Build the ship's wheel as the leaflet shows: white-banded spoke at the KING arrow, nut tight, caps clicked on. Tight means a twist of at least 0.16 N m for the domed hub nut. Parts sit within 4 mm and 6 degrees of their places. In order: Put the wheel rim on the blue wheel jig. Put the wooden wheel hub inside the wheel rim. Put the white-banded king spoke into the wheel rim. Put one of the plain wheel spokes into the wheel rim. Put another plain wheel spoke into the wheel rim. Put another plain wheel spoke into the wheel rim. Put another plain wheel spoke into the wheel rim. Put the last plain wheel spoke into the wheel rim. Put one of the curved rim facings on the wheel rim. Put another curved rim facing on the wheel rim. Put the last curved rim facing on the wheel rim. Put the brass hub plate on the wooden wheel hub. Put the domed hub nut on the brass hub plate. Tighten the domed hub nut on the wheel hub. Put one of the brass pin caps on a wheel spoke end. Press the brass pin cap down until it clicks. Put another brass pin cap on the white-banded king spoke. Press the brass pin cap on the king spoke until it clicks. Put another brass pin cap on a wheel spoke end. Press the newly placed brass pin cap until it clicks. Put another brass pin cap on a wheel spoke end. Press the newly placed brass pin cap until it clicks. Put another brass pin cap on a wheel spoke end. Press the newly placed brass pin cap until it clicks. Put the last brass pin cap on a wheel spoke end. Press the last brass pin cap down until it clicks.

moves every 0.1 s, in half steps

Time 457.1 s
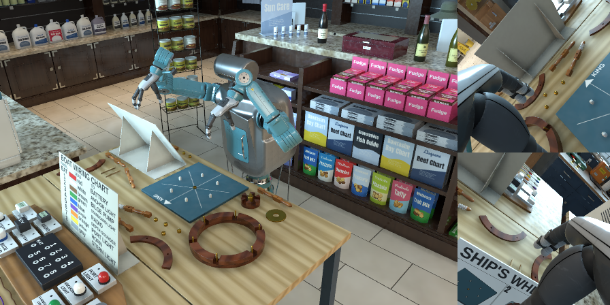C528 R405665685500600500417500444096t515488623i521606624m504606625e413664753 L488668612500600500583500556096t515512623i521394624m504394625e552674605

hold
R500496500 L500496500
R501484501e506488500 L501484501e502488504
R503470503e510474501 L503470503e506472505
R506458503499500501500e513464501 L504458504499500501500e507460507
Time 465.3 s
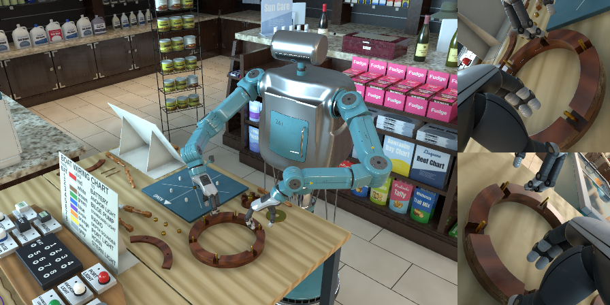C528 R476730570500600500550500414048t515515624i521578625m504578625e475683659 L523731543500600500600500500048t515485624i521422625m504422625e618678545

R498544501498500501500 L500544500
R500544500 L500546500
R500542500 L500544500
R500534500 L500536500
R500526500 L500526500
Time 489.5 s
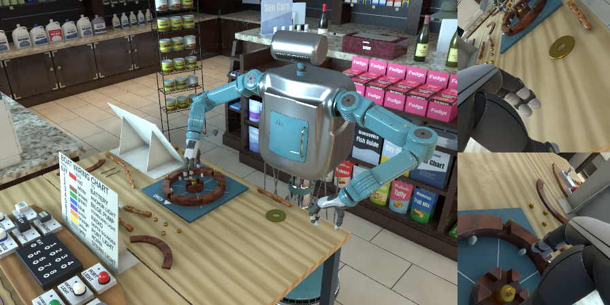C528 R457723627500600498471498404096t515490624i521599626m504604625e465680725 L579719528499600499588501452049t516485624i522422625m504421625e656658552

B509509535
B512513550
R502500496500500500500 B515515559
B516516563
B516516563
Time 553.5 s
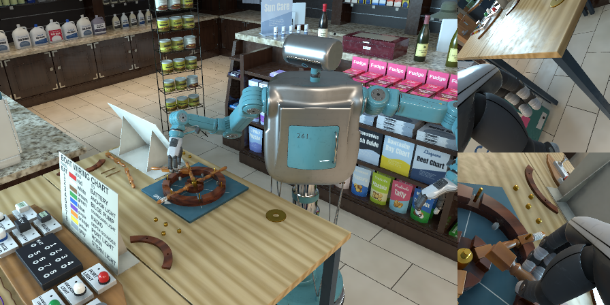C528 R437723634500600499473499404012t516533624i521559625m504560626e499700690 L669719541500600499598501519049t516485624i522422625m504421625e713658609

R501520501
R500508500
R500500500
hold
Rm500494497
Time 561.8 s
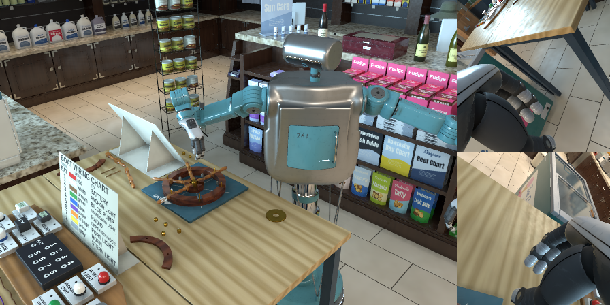C528 R464682594500600500542500409032t515524625i521569625m504570625e458679668 L684719521500600500598500518031t515476624i521431625m504431625e704665593

B497493476
R497500500 B496490464
B494487453
B493484444
B492482436
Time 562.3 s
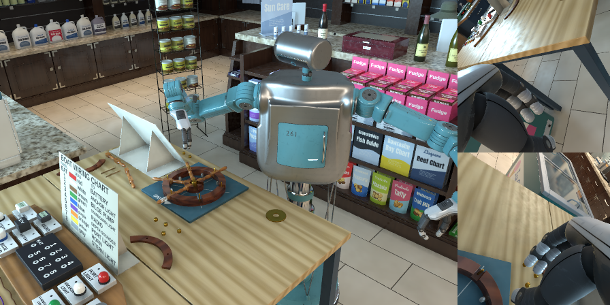C528 R450682618500600500526500403032t515524625i521569625m504570625e457679690 L655719510500600500600500501031t515476624i521431625m504431625e689665578

L499498502 B491481430
B490480426
B490479425
B491480426
B491481429
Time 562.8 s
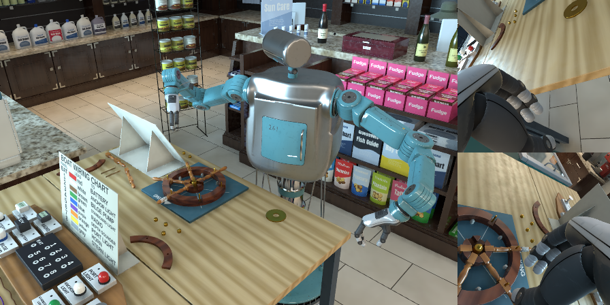C528 R437682659500600500500500400032t515524625i521569625m504570625e463679730 L607719503500600500597500476031t515476624i521431625m504431625e655665558

B491482434
B492483440
B494486449
B495489459
B497492470
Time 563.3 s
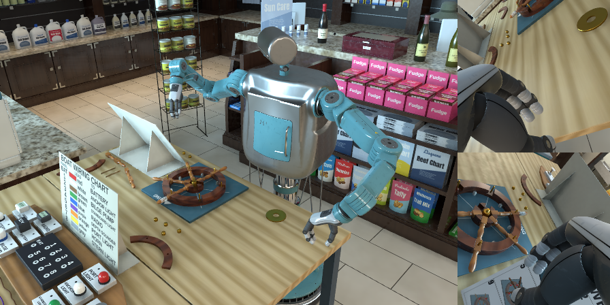C528 R435682697500600500478500402032t515524625i521569625m504570625e476679759 L565719506500600500589500454031t515476624i521431625m504431625e626665550

B498495482
B499498493
B501497492
B502494481
B503491468
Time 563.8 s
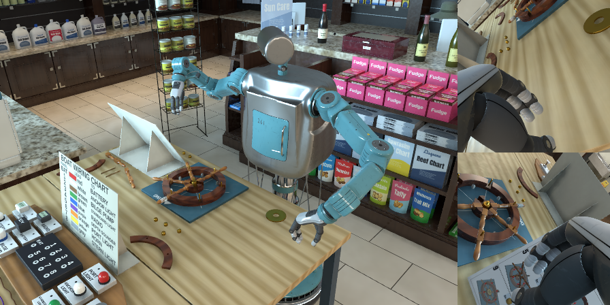C528 R436682706500600500472500404032t515524625i521569625m504570625e479679766 L554719507500600500586500449031t515476624i521431625m504431625e618665548

B504487456
B504484446
B504482439
B505480433
B506479428
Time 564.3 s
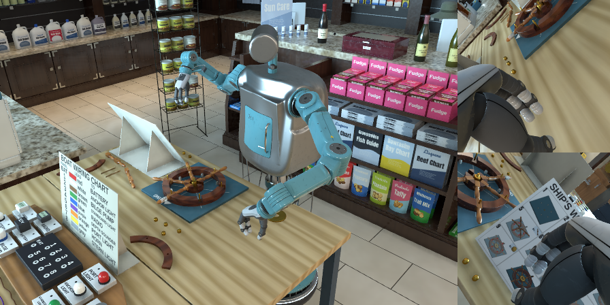C528 R439682739500600500451500413032t515524625i521569625m504570625e494679786 L509719519500600500572500431031t515476624i521431625m504431625e583665544

B505478425
B505478425
B505479427
B505480431
B505481437
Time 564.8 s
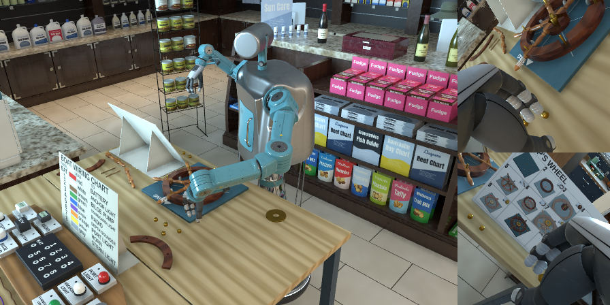C528 R453682777500600500429500430032t515524625i521569625m504570625e519679807 L459719546500600500550500414031t515476624i521431625m504431625e537665550

B504484445
B503487454
B503490465
B502493477
B501497489
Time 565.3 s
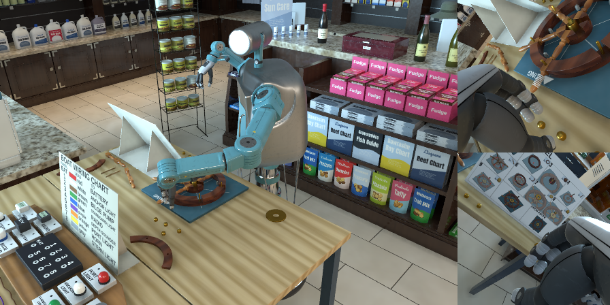C528 R464683795500600500420500440032t515524625i521569625m504570625e536679816 L438719565500600500538500407031t515476624i521431625m504431625e512665559

B501499493
B504498487
B507496475
B510493462
B512491451
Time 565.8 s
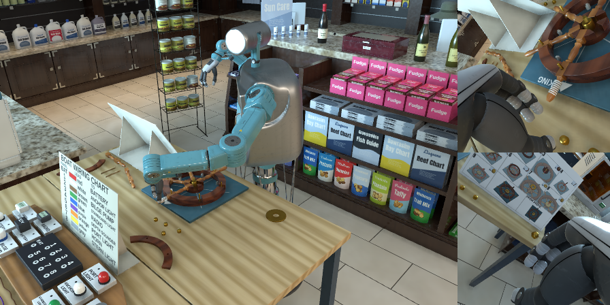C528 R470682803500600500414500448032t515524625i521569625m504570625e543679818 L423719577500600500529500404031t515476624i521431625m504431625e499665563

B514490442
B516488435
B517487429
B518487426
B518486425
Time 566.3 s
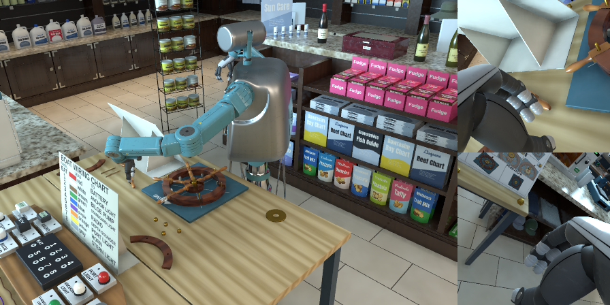C528 R493682824500600500404500473032t515524625i521569625m504570625e566679819 L388719618500600500503500400031t515476624i521431625m504431625e459665584

B518486426
B517487429
B516488434
B514490441
B512491449
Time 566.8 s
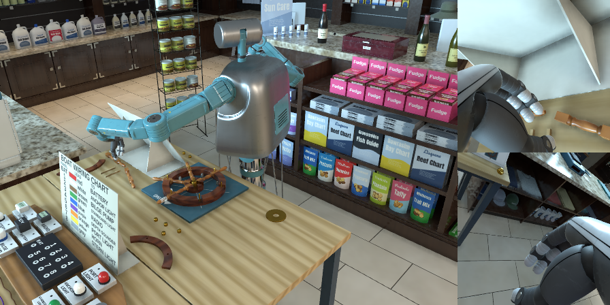C528 R519682838500600500400500498032t515524625i521569625m504570625e589679815 L366719666500600500478500403031t515476624i521431625m504431625e425665616

B510493459
B507495470
B504497483
hold
hold
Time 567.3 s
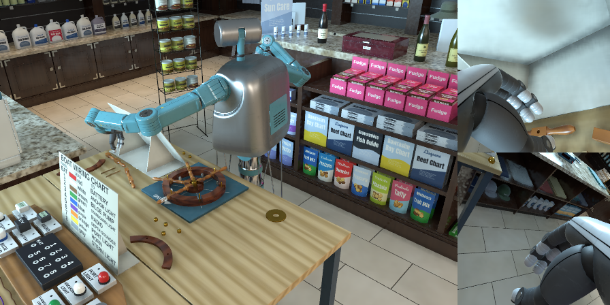C528 R528682841500600500400500505032t515524625i521569625m504570625e598679812 L362719681500600500470500405031t515476624i521431625m504431625e415665630

hold
hold
hold
L494500487500514500500
L485500474500532500500
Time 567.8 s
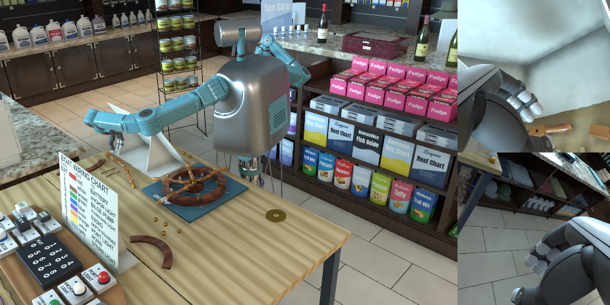C528 R528682841500600500400500505032t515524625i521569625m504570625e597679812 L361719679500600500464500407031t515476624i521431625m504431625e414665631

L485502463500548500500
L491502457498558499500
L513500454498564499500
L538500456498564499500
L564508458498562499500
